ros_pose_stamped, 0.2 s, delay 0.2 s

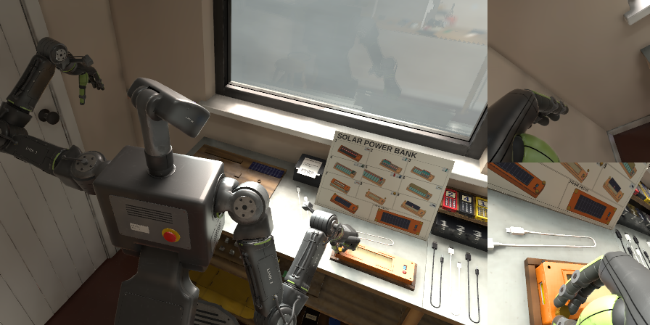R 225 -498 50, 0 -6 -100, 68 -73 4, 7, tips 16 36 124, 25 57 126, 6 58 125, -10 43 55, -22 42 51. L 401 447 395, 0 0 -100, -100 0 0, 96, tips 15 12 123, 21 -106 124, 4 -106 125, -13 -107 122, -28 -104 102. Base. Camera -596 -346 1006, 77 17 -62, 24 -97 3
right_pose: {position: {x: 0.2254, y: -0.4981, z: 0.0501}, orientation: {x: 0.931, y: 0.364, z: -0.011, w: 0.027}}
right_gripper: {position: 0.0067}
right_thumb: {thumb_x: 0.0164, thumb_y: 0.0359, thumb_z: 0.1241}
right_index: {index_x: 0.0247, index_y: 0.0570, index_z: 0.1258}
right_middle: {middle_x: 0.0063, middle_y: 0.0583, middle_z: 0.1250}
right_ring: {ring_x: -0.0100, ring_y: 0.0434, ring_z: 0.0555}
right_little: {little_x: -0.0219, little_y: 0.0421, little_z: 0.0508}
left_pose: {position: {x: 0.4008, y: 0.4466, z: 0.3945}, orientation: {x: 0.707, y: -0.707, z: 0.000, w: 0.001}}
left_gripper: {position: 0.0960}
left_thumb: {thumb_x: 0.0151, thumb_y: 0.0120, thumb_z: 0.1231}
left_index: {index_x: 0.0211, index_y: -0.1056, index_z: 0.1242}
left_middle: {middle_x: 0.0040, middle_y: -0.1062, middle_z: 0.1253}
left_ring: {ring_x: -0.0125, ring_y: -0.1069, ring_z: 0.1215}
left_little: {little_x: -0.0281, little_y: -0.1044, little_z: 0.1022}
base: {forward: 0.0000, left: 0.0000, turn_left: 0.000}

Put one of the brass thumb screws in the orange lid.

right_pose: {position: {x: 0.2290, y: -0.4985, z: 0.0483}, orientation: {x: 0.999, y: -0.021, z: -0.022, w: 0.021}}
right_gripper: {position: 0.0000}
right_thumb: {thumb_x: 0.0159, thumb_y: 0.0443, thumb_z: 0.1216}
right_index: {index_x: 0.0222, index_y: 0.0501, index_z: 0.1237}
right_middle: {middle_x: 0.0057, middle_y: 0.0521, middle_z: 0.1218}
right_ring: {ring_x: -0.0102, ring_y: 0.0437, ring_z: 0.0553}
right_little: {little_x: -0.0216, little_y: 0.0421, little_z: 0.0508}
left_pose: {position: {x: 0.4007, y: 0.4466, z: 0.3944}, orientation: {x: 0.707, y: -0.707, z: 0.000, w: 0.000}}
base: {forward: 0.0001, left: 0.0000, turn_left: 0.000}
